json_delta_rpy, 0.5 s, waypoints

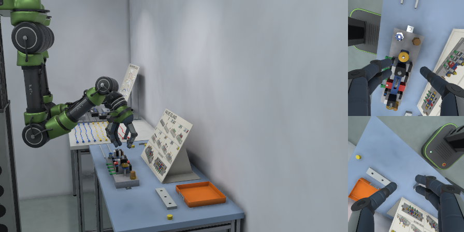R 398 -360 1041, 0 0 -100, -70 71 0, 35, tips 0 -26 146, 12 26 146, -12 26 147. L 439 56 954, -2 -1 -100, 98 18 -2, 54, tips 0 36 146, 12 -35 146, -12 -35 147. Base. Camera 174 -1782 1453, 29 94 -21, 96 -29 0

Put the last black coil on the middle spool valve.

{"right": {"position": {"x": 0.0, "y": 0.2, "z": -0.1}, "rotation": {"roll": -0.1, "pitch": 0.0, "yaw": 0.0}, "thumb": {"thumb_x": 0.0, "thumb_y": 0.1, "thumb_z": 0.0}, "index": {"index_x": 0.0, "index_y": -0.1, "index_z": 0.8}, "middle": {"middle_x": 0.0, "middle_y": 0.1, "middle_z": -0.1}}, "left": {"position": {"x": 48.4, "y": 151.3, "z": -0.2}, "rotation": {"roll": 0.6, "pitch": -0.2, "yaw": 33.0}, "thumb": {"thumb_x": 0.0, "thumb_y": -0.1, "thumb_z": 0.0}, "index": {"index_x": 0.0, "index_y": -0.5, "index_z": 0.0}, "middle": {"middle_x": 0.0, "middle_y": 0.1, "middle_z": 0.1}}}
